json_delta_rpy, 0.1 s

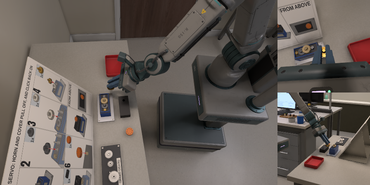R 592 163 97, 72 -1 -70, -1 -100 0, 9. Camera 512 528 688, -5 -50 -87, -99 -5 9

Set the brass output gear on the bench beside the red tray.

{"arm": {"position": {"x": -7.9, "y": -13.0, "z": -13.7}, "grip": 0.00}}
